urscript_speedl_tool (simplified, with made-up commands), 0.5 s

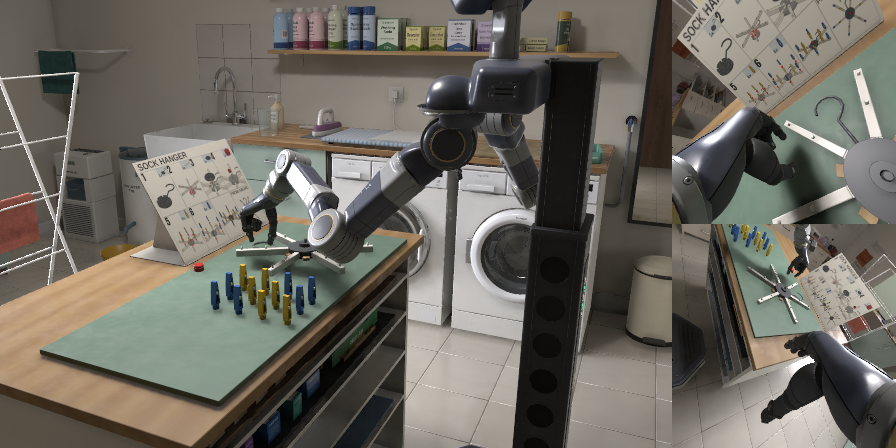R 311 431 1839, 0 100 0, -94 0 -33, 96, tips 15 -12 123, 21 106 124, 4 106 125, -13 107 122, -28 104 102. L -201 527 1572, 0 100 0, 90 0 -44, 25, tips 15 -19 125, 15 -74 125, 6 -44 73, -10 -40 64, -22 -40 58. Base. Camera 603, 0 30 95, 100 1 0

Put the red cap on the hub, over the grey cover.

right: speedl(in_tool([0.000, 0.000, 0.000, 0.00, 0.00, 0.00]), a=5)
right: rq_move(0)
right: set_thumb([0.000, 0.000, 0.000])
right: set_index([0.000, 0.000, 0.000])
right: set_middle([0.000, 0.000, 0.000])
right: set_ring([0.000, 0.000, 0.000])
right: set_little([0.000, 0.000, 0.000])
left: speedl(in_tool([-0.198, -0.170, 0.008, 0.00, 0.01, -0.48]), a=5)
left: rq_move(190)
left: set_thumb([0.000, -0.002, 0.000])
left: set_index([0.000, 0.000, 0.000])
left: set_middle([0.000, 0.000, 0.000])
left: set_ring([0.000, 0.000, 0.000])
left: set_little([-0.001, 0.002, 0.004])
set_base([0.000, 0.000, 0.000])
